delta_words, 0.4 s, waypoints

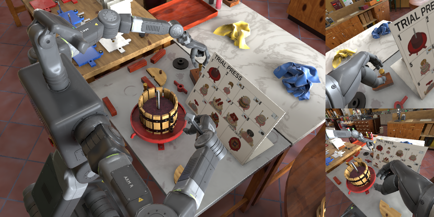R 89 885 634, -52 74 43, 64 0 77, 20, tips 15 29 125, 21 64 126, 4 64 125, -12 65 121, -27 67 109. L 179 1042 1124, 13 94 -32, -95 3 -30, 30, tips 15 -24 124, 24 -69 125, 7 -69 125, -10 -40 66, -21 -39 59. Base. Camera 1185, 0 78 63, 100 0 0

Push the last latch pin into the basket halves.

R right 0 tipaway 0 open 1t500500500l500499500 L down 5 near 1 cw 1 close 14t500492500i500507500m500509500r500500500l500500500 B500500500
